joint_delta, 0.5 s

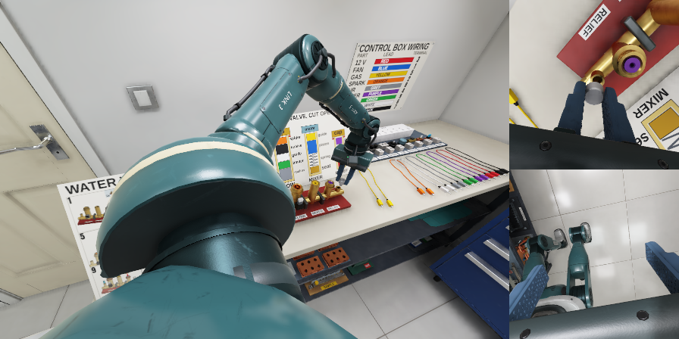R joints -6 124 35 121 -47 92 -135, 308 -280 368, 0 0 -100, 0 -100 0, 110. L joints -60 140 15 71 -41 55 27, 520 439 102, 0 -2 -100, -48 88 -1, 20. Torso joints 413. Base. Head 71 38. Camera 57 82 533, 26 74 -62, 95 -33 0

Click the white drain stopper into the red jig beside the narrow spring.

L492495498501498490496490 B500500500
